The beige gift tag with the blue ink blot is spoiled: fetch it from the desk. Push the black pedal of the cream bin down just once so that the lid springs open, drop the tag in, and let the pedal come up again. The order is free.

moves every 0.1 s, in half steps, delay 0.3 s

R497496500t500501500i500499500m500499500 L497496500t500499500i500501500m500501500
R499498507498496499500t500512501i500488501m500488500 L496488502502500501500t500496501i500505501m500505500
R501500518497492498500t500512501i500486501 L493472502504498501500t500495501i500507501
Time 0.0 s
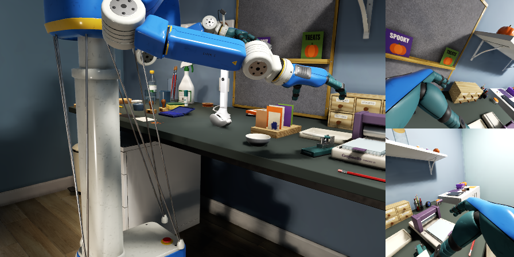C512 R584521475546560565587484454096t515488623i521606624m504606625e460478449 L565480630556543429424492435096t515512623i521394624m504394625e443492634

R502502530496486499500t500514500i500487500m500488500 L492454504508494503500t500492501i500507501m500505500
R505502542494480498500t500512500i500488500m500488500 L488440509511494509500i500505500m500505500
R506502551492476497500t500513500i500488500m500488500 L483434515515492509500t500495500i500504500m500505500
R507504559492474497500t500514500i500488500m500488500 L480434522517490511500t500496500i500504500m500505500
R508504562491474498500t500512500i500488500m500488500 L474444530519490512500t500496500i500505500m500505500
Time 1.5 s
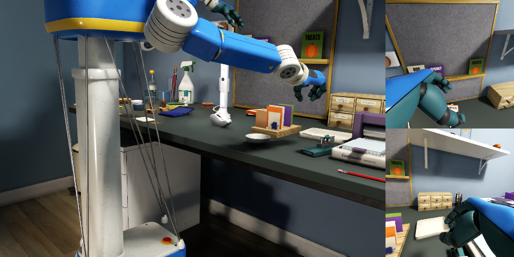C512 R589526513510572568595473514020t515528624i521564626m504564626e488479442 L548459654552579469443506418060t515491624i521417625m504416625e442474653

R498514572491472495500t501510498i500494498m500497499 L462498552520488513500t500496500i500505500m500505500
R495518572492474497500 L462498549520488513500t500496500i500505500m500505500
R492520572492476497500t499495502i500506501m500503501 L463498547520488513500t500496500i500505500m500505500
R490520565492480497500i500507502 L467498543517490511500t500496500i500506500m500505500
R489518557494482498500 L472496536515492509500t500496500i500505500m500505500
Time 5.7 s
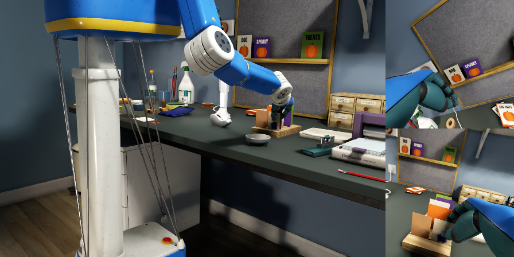C512 R578550557486582556579475556004t515538625i521556626m504556625e510494460 L529459681535593510457525413000t515459624i521449626m504451625e430464662

R495450496t501510496i499495497m500498498
R492442494t501513495i499493497m500497498
R491436493t501511496
R491432493m500496498 Lt500497499
R488430496
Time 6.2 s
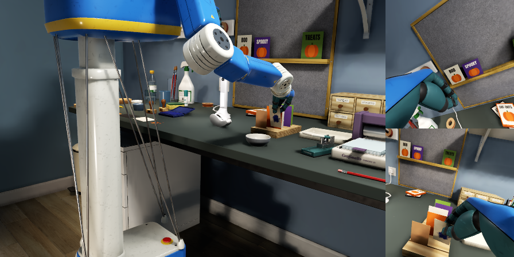C512 R578542557486582555579475556000t515541624i521553625m504554625e509492458 L529459681535593510457525413000t515459624i521449626m504451625e430464662

R482426507
R471428521e487510510
R461430538e485522526
R456432550 Lt501496499
R458440548
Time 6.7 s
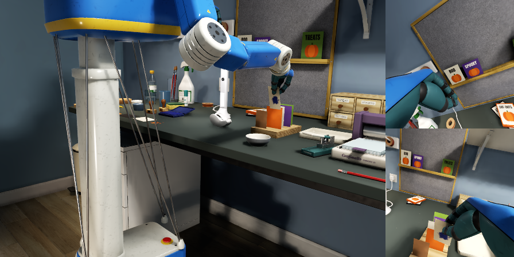C512 R574522557486582555579475556000t515542624i521553625m504553625e506491455 L529459681535593510457525413000t515459624i521449626m504451625e430464662

R464452540
R475466529
R484476518 Lt500497499
R491486508
hold
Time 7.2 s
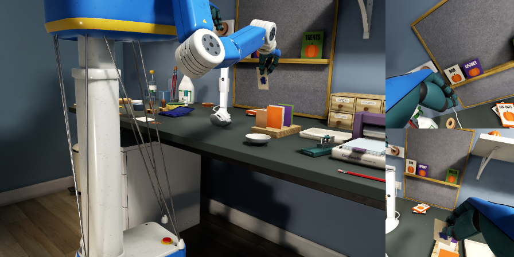C512 R564507568486582555579475556000t515542624i521553625m504553625e504497464 L529459681535593510457525413000t515459624i521449626m504450625e430464662

hold
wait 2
B499500500
Lt501496499 B492501500
B479501501
R492496494501500498500 B465502502
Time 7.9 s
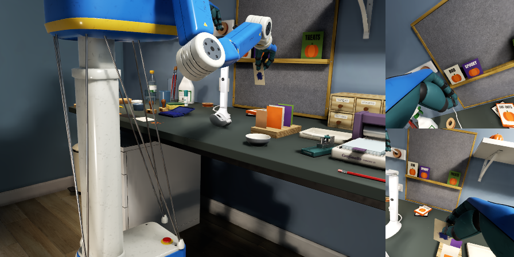C512 R563504570486582556579475556000t515542624i521553625m504553625e505497465 L529459681535593510457525413000t515459624i521449626m504450625e430464662

R487492490 B454503503
Lt501497499 B446504503
L491494495500500500500 B440504503
B440503503
B443503503
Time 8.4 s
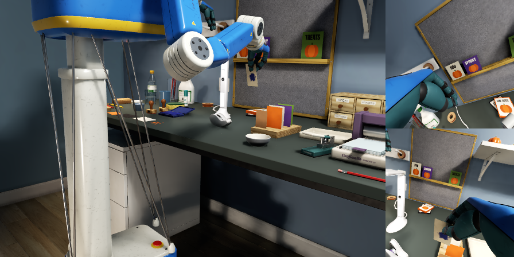C512 R549505561486582556578475557000t515542624i521553625m504553625e489497452 L515459672535593510458525413000t515459624i521449626m504450625e413464649

L504500501 B449503503
Lt500497499 B459502503
B472501502
B485501501
B496502500
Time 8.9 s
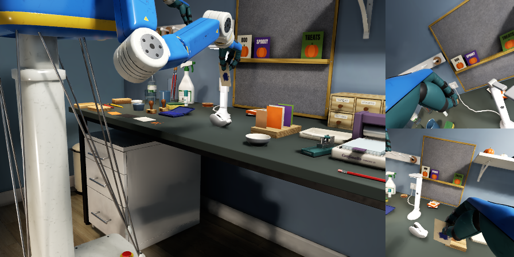C512 R524504543486582556578474557000t515542624i521553625m504553625e467497436 L488459654535593510459525412000t515459624i521449626m504451625e389464631

B501505501
B501511502
B499517503
B498523504
B498528506
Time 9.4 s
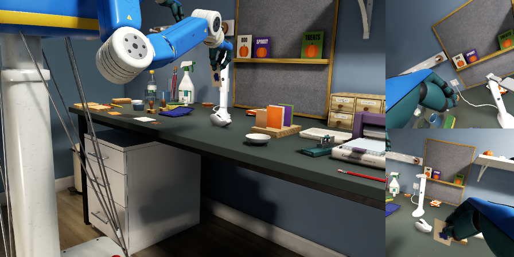C512 R520505541485582556578475558000t515542624i521553625m504553625e463497435 L484459652534593510459525412000t515459624i521449626m504451625e384464631

B498532507
B498536508
Lt501496499 B497541508
B497546509
B497551510
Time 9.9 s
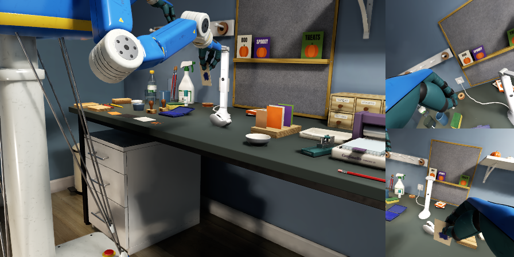C512 R509504552484582555576475559000t515542624i521553625m504553625e456497445 L471459661534593511461525412000t515459624i521449626m504451625e373464638

B497555511
Lt501497499 B496558512
B496560513
B496564513
Rm501497499 B496566513
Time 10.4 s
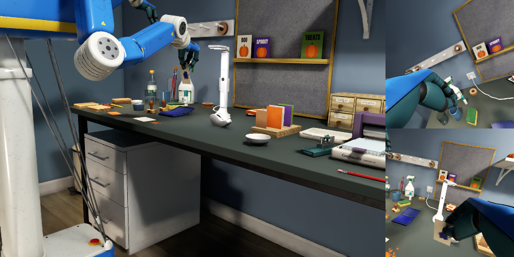C512 R489505574482582555574475562000t515542624i521553625m504553625e439497465 L447459682534593512464525410000t515459624i521449626m504451625e349464655

B495568514
B495570515
Li500502499 B495572515
B495574515
B495574515
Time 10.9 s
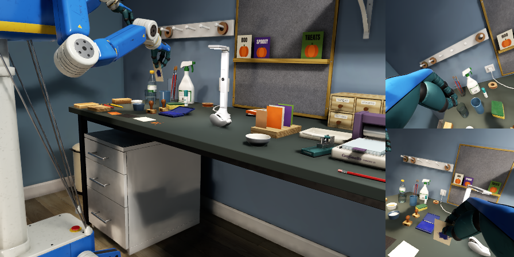C512 R456505606479582554571475566000t515542624i521552625m505553625e410497496 L408459711533593514469525408000t515459624i521449626m504451625e309464681

Lt500497499 B495573515
B495572515
B495572515
B495571515
Lt501496499i499503499 B495571514
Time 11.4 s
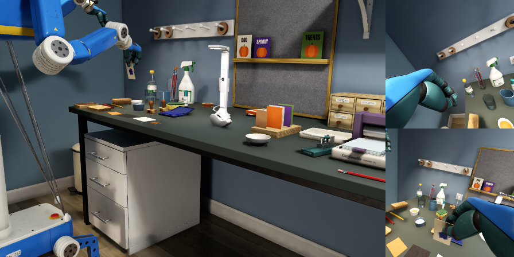C512 R420505637476582552567475570000t515542624i521552625m505553625e381497524 L366459740532593516474525407000t515459624i522449625m504451625e269464703

B495569514
B496566514
B496563513
B496561512
Lt500497499 B496557512
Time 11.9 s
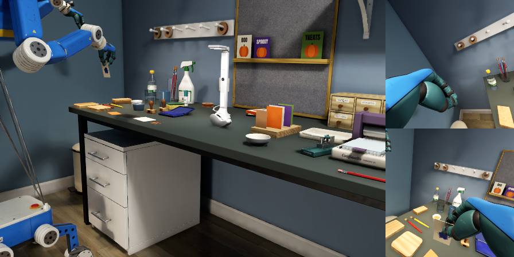C512 R385505664473582551563475574000t515542624i521552625m505553625e352497549 L325459763531593518479525405000t515459624i521449625m504450625e231464722

B496554511
L502496494i500503499 B497550510
Lt501497499 B497546509
B497541509
B498536508
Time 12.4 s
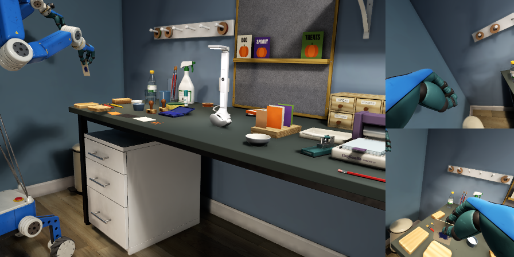C512 R354504685471582549559475576000t515542624i521552625m505553625e327497568 L290459782531593519484525404000t515459624i521449625m504450625e199464735

B499531506
B499526505
B498521504
R504498495 B499516503
B499510502
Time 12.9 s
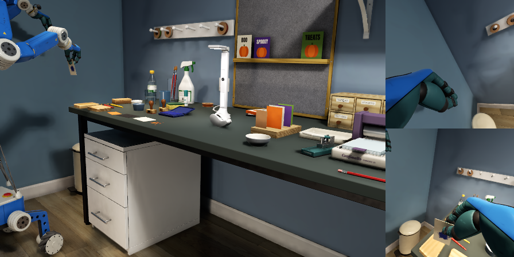C512 R335504697470582549557475578000t515542624i521552625m505553625e314497578 L269459792530593520486525404000t515459624i521449625m504451625e182464742

B500505501
hold
hold
hold
hold
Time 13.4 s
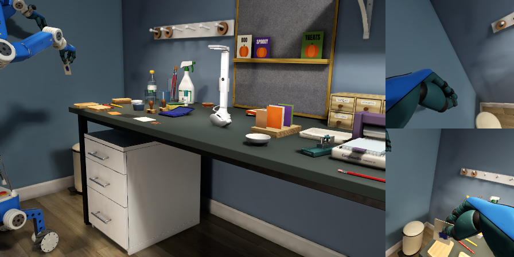C512 R328504701469582548556475579000t515542624i521552625m505553625e308497582 L260459796530593520487525404000t515459624i521449625m504451625e174464745

hold
L502516494502500501500
L507538491505498504500
L517564485506498505500
R500496500 L520584480507498508500
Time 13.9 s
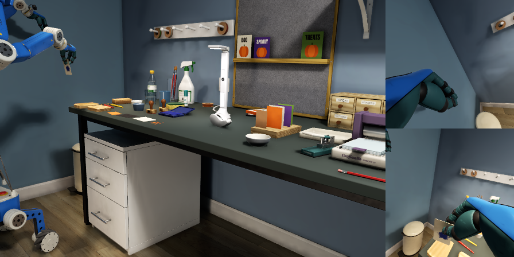C512 R329505701469582548556475579000t515542624i521552625m505553625e308497582 L261459795530593520487525404000t515459624i521449625m504451625e174465745

R490490513500502500500 L522596479508496509500
R478482531499506502500 L523600477508496509500e510538475
R462470556499508502500 L524602478508496509500e512536474
R451460573498510503500 L522600482510496510500e518538473
R446456582498512503500 L523602480510498510500e520538470
